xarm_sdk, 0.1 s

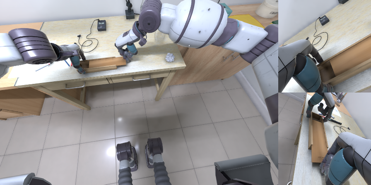R 655 6 36, -1 0 -100, 43 90 -1, 0, tips 30 54 100, 27 55 151, 8 54 93. L 641 259 30, 1 0 -100, -100 -4 -1, 42, tips 19 -16 153, 22 -100 155, 8 -56 79. Camera 236 -8 457, 40 -6 -91, -14 -99 0
right.set_servo_cartesian([654.8, 5.9, 36.4, -179.6, -0.6, 154.8])
right.set_gripper_position(0)
right.move_thumb(29.9, 54.5, 99.8)
right.move_index(26.7, 55.0, 151.5)
right.move_middle(8.3, 54.4, 93.3)
left.set_servo_cartesian([641.2, 259.4, 29.8, -179.5, 0.0, -87.4])
left.set_gripper_position(298)
left.move_thumb(19.4, -15.8, 153.1)
left.move_index(21.6, -99.7, 154.5)
left.move_middle(8.5, -56.1, 78.7)

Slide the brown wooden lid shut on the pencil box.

right.set_servo_cartesian([652.6, 39.6, 36.4, -179.8, -0.6, 154.8])
right.move_thumb(29.9, 54.7, 99.8)
right.move_index(25.6, 59.8, 153.2)
right.move_middle(8.8, 53.7, 93.2)
left.set_servo_cartesian([641.1, 257.5, 29.8, -179.5, -0.2, -87.6])
left.set_gripper_position(188)
left.move_thumb(23.7, -40.8, 150.0)
left.move_index(24.7, -75.4, 150.7)
left.move_middle(8.5, -56.1, 78.6)
